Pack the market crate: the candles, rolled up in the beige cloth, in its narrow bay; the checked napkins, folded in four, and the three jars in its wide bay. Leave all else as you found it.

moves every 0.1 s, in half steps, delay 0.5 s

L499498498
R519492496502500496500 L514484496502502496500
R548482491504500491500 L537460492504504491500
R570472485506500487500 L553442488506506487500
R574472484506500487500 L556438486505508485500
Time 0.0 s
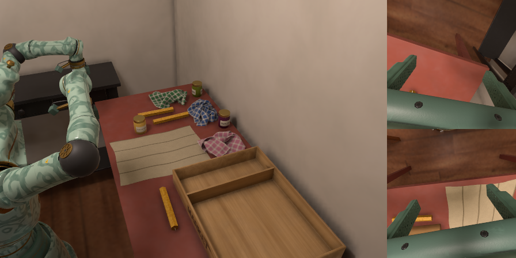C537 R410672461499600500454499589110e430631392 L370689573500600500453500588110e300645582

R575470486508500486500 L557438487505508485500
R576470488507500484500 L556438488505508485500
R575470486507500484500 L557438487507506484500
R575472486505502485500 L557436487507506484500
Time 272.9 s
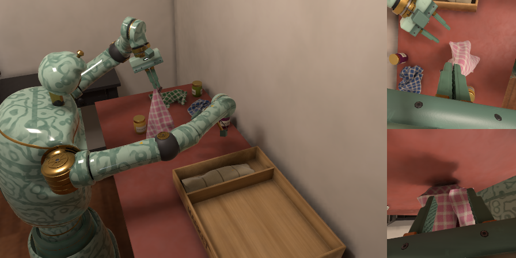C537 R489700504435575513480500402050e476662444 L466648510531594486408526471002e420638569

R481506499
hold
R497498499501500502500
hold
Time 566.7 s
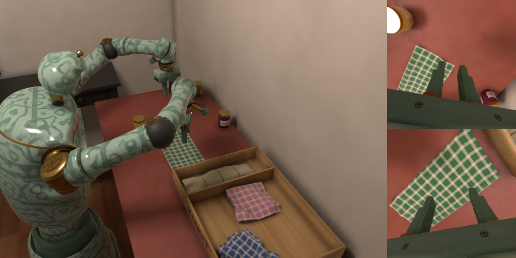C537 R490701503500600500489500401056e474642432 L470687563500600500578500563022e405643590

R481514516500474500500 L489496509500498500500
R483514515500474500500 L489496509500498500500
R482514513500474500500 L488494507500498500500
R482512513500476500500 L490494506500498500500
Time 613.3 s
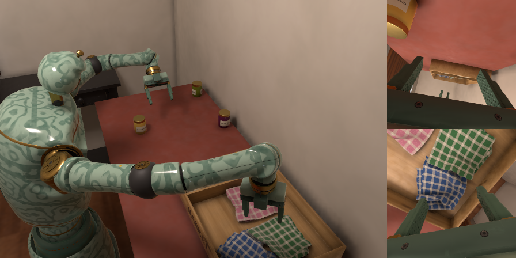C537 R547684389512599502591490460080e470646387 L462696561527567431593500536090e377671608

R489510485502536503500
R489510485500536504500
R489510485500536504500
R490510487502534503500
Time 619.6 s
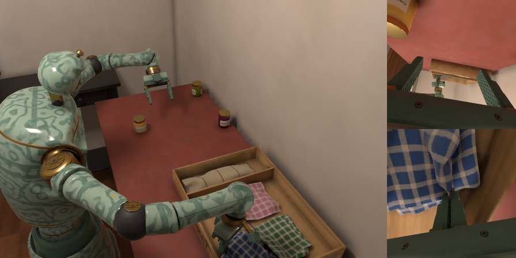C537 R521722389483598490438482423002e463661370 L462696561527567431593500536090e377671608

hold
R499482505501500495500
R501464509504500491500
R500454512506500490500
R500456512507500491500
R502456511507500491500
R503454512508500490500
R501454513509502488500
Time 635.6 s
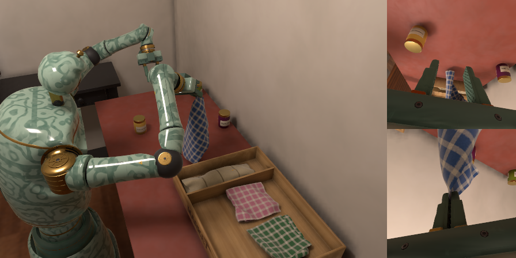C537 R505657510558564551419535548002e480661421 L453680584519586452593500536042e375659608

R463550531480488498500 L491494517509500504500
R464552530479490500500 L492496514508500502500
R466550529480490502500 L494496513508500502500
R465548527482490501500 L492496514506500503500
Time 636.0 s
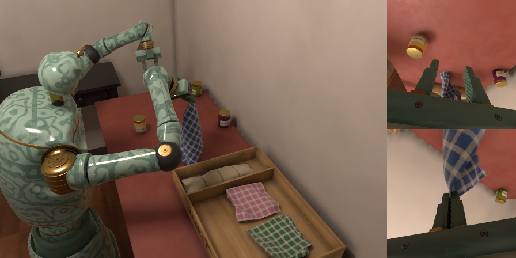C537 R497667516557569545418545534002e479660427 L451679588516589458593500536042e375657607

R467548526482490501500 L494496513506500503500
R465550527481490504500 L494496513508500502500
R466550529481490504500 L494494513508500502500
R466550529483490503500 L494496513506500503500
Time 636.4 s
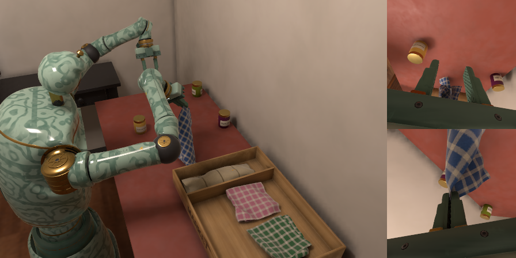C537 R490678523555575538416551520002e478660436 L449677592514592464593500536042e375656607

R463550528485488506500 L494496513506500503500
R462552529485486511500 L493498511509500504500
R460552530487486514500 L494498510509500504500
R460554530489486516500 L494500510509500504500
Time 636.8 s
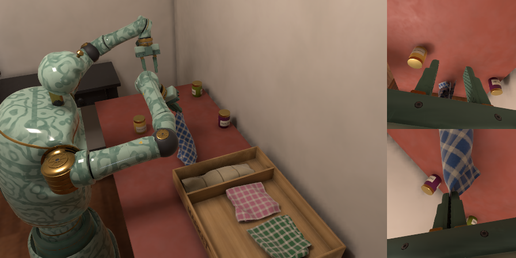C537 R482690530550581530414551505002e475661447 L448677595512594469593500536042e375654607

R460552530490486515500e481516534 L494500510509500504500
R463550531489488513500e478510534 L496498509509500504500
R467542526491490512500e480512530 L495498507508500502500
R473538521494492513500 L495498507508500502500
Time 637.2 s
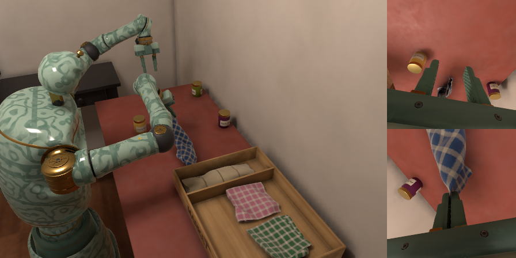C537 R475701537543587525412546492002e471666455 L447676598510596474593500536042e376653606

R477532516495492512500 L497500506506500503500
R477530516495492512500 L497498506505500501500
R475530517494492513500 L496498505505500501500
R477528516495494512500 L494498506505500501500
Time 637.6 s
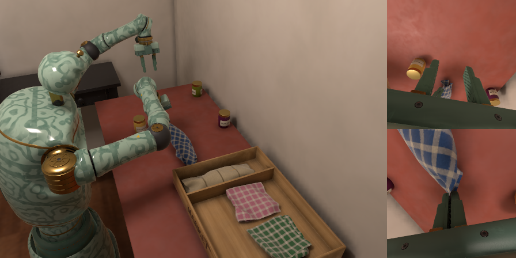C537 R468710542533592522409537482002e468668461 L446676600508598480593500536042e376652606

R486516508498496508500
hold
R498498501
hold
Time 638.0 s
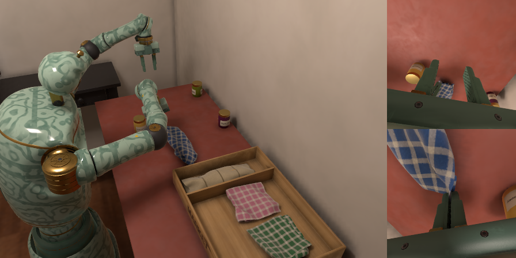C537 R463719547522596519407526474002e464673466 L445676602506599485593500536042e376651606

hold
hold
R509474488506498503500 L506498490502500496503
R518452476511494507500 L512498481503498494500
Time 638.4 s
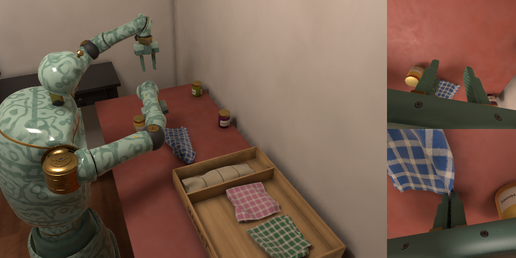C537 R460722549517597518407521472002e463675468 L445676603505599487593500536042e376651606

R524440470516494511500 L514498473504496491500
R523442472514494513500 L514498473504496491500
R522442473513494511500 L514500476502498492500
R521442472515492510500 L515500475502498492500
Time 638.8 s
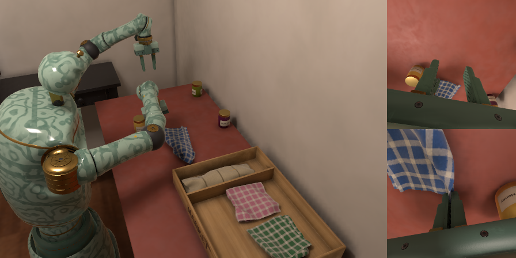C537 R460722549517597518407521471002e464674466 L445676603506599487593499536042e376651606

R524440465519492512500 L518498467496498493500
R529440458519494512500 L519498461490500494500e508494498
R531440454519494512500 L521498460487502494500e508500498
R531442454520494514500 L519498461487502494500e511506498
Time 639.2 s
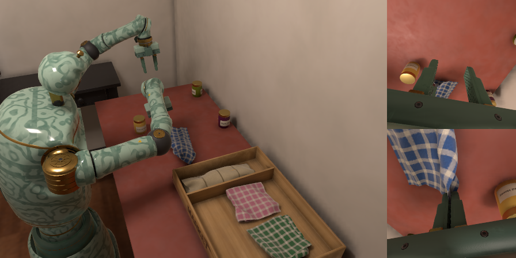C537 R465710543509595529406518470002e471672456 L448676598512599490592493538045e376652606

R529442455520494514500 L518500459485502495500e511506498
R529440455519494512500 L520498458485502495500e512502497
R528440453520494511500 L520498458485502495500
R530442452520496514500 L520500458485502495500
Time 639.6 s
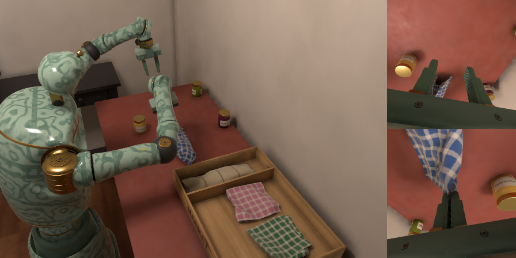C537 R470699537501592540407515467002e475672446 L451676592516598487592490539045e377652606

R530446452519496512500 L521498457484502493500
R527452454515498510500 L519496454482502492500
R524458454515498510500 L519496454479502492500
R526458453513498511500 L521496453479502492500
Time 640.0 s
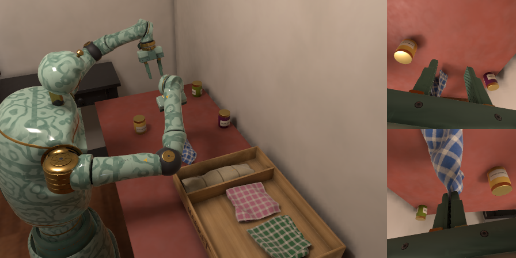C537 R477685526490583554407512465002e479674431 L456676582520595476592490539045e381653605

R527458452513498511500 L521498453479502492500
R526458453513500511500 L521496453479502492500
R524458454515500510500 L519496454479502492500
R524460454514498508500 L519498454481502491500
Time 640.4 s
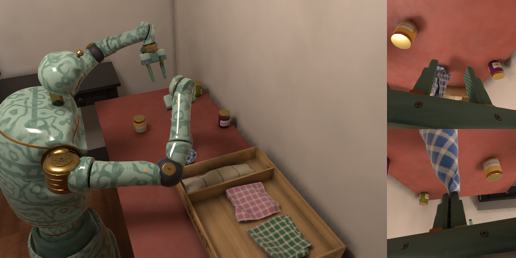C537 R483674516483575564407509465002e480675421 L461676573523591465592491538045e383656605

R520470458510498508500 L520500458478502490500
R515480466507500508500 L517500462476502491500
R512486472505500509500 L517500465476504491500
R512488472505500509500 L516500463475504489500
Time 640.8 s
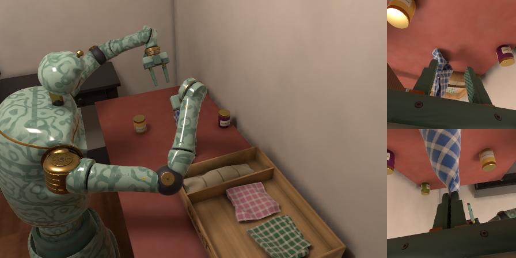C537 R488666506477566572407506465002e480675414 L465676564528583452592492538045e386659605

R512488470507500508500e497510488 L516500463475502489500
R511488471506500506500 L515502466476502491500
R506492483503500505500 L508500479
hold
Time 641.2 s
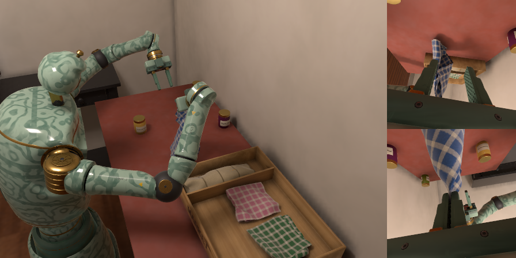C537 R492660498473559576407504464002e479675409 L469676555532573439592492538045e387664604

L499498498499500498500
hold
hold
hold
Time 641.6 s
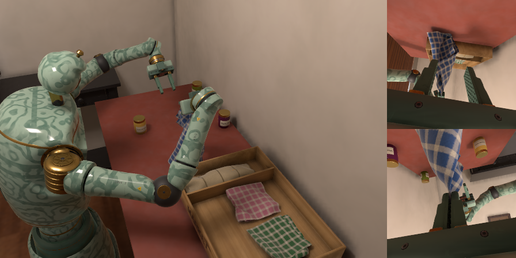C537 R495658492471555578407501464002e479676406 L473676548534559427592493538045e388669604

hold
hold
hold
hold
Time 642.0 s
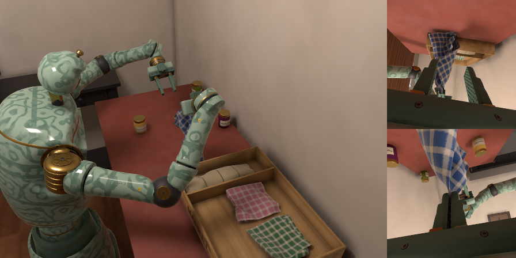C537 R495657492470554578407500464002e479676406 L473676548535558427592492538045e388670604

hold
hold
hold
hold
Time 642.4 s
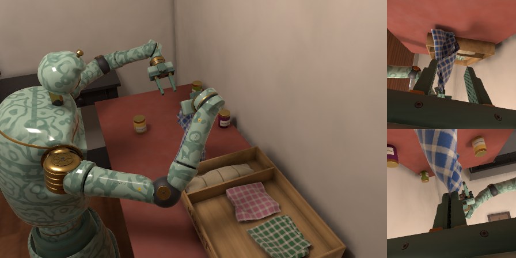C537 R495658492470554578407500464002e479676406 L473676548535558427592492538045e388670604

hold
hold
hold
hold
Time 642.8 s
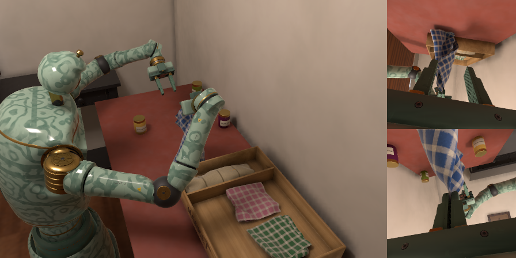C537 R495658492470554578407500464002e479676406 L473676548535558427592492538045e388670604

hold
hold
hold
hold
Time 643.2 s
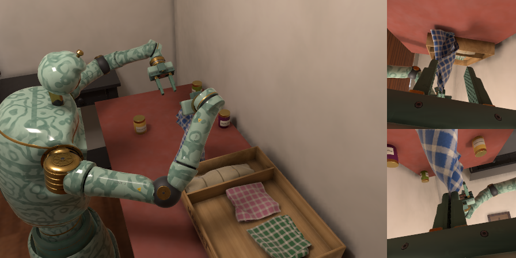C537 R495658492470554578407500464002e479676406 L473676548535558427592492538045e388670604

hold
hold
hold
hold
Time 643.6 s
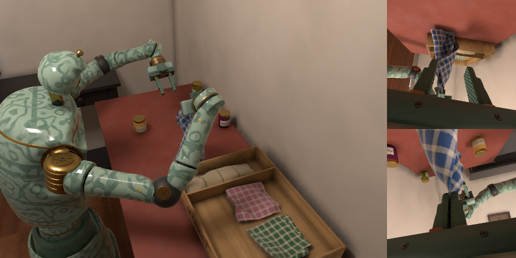C537 R495658492470554578407500464002e479676406 L473676548535558427592492538045e388670604

hold
hold
hold
hold
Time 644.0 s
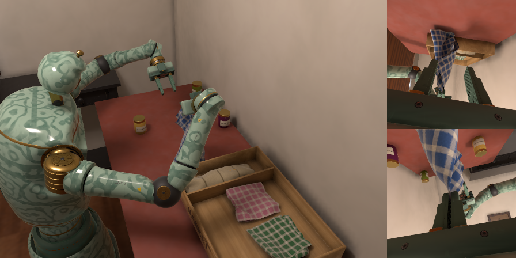C537 R495658492470554578407500464002e479676406 L473676548535558427592492538045e388670604

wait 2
R500496500500508500500 L501500490498496501515
R503496501500516500500 L507500480498492501500
R503494501500520500500 L508500474498488501500
R503494501500522500500 L508500474498488501500
R503494501502522499500 L507502477498488501500
R503496501502522499500 L509502476497490502500
R503496501500520500500 L508500474498490504500
R503494501500520500500 L508500474499488503500e506488499
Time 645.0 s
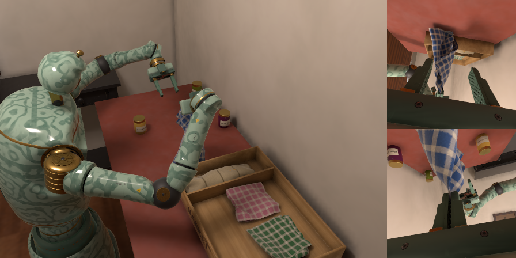C537 R496657492477555581404499473002e479677405 L474676544538558428590493542060e389670604

R504494502500522500500 L508502474498488501500e506488499
R503494501500522500500 L509502476498488501500
R503492501502522499500 L509500476498490501500
R503494501501520497500 L506500475498490501500
